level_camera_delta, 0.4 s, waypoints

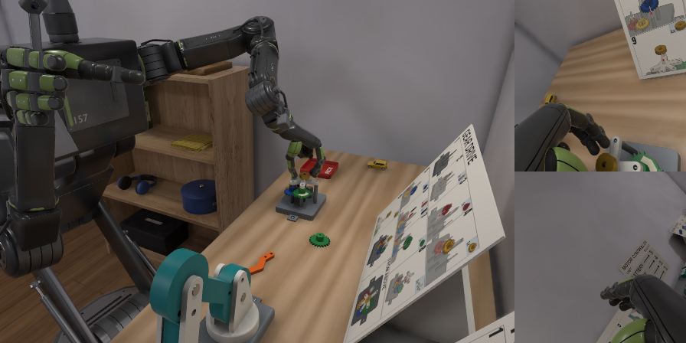R -160 63 366, 96 2 -28, -26 -23 -94, 96, tips 15 -12 123, 21 106 124, 4 106 125, -13 107 122, -28 104 102. L 116 391 817, 1 100 1, -97 1 -24, 35, tips 14 -22 124, 24 -72 126, 7 -72 125, -10 -41 64, -21 -38 58. Base. Camera 491, 0 43 90, 100 1 0

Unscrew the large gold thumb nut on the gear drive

R501500501 L501500500500592501501t500500500i501500499m500500500r500501501l500500500 B500500500
